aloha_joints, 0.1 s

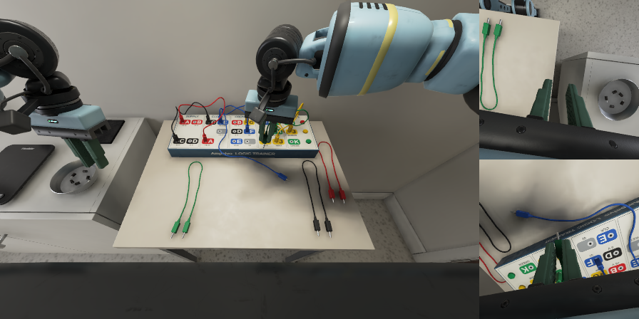R joints 134 21 -103 92 -77 82 -98, 523 -71 928, 0 0 -100, 23 97 0, 11. L joints 131 61 -94 111 -71 105 -135, 415 321 961, -28 3 -96, 11 99 0, 22. Torso joints 372. Base. Head 0 54. Camera 200 0 1264, 59 0 -81, 0 -100 0
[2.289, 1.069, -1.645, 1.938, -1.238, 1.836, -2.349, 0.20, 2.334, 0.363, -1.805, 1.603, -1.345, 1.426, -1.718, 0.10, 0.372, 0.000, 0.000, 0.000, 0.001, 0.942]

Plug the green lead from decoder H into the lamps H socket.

[2.289, 1.069, -1.645, 1.938, -1.238, 1.836, -2.349, 0.20, 2.366, 0.400, -1.807, 1.630, -1.428, 1.412, -1.837, 0.00, 0.372, 0.000, 0.000, 0.000, 0.000, 0.941]
